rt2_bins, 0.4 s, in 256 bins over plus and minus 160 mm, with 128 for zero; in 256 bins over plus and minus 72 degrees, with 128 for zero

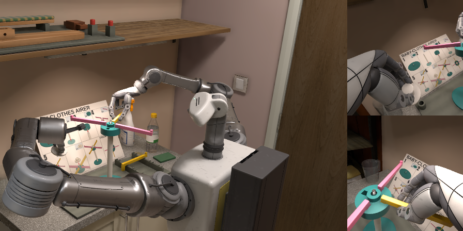R 592 -126 304, -12 42 -90, 91 40 6, 10, tips 16 36 134, 26 63 135, 8 62 136, -11 47 60. L 537 216 304, 21 -42 -88, -90 26 -34, 20, tips 15 -31 134, 26 -66 135, 7 -67 135, -11 -46 60. Base. Camera -482 1005 922, 53 -77 -36, -80 -59 8

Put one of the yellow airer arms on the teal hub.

0 141 132 131 135 112 136 180 126 118 128 128 138 128 128 138 128 128 126 134 128 128 128 128 128 128 244 128 128 128 128 128 128 128 128 128 128 128 128 128 128 128
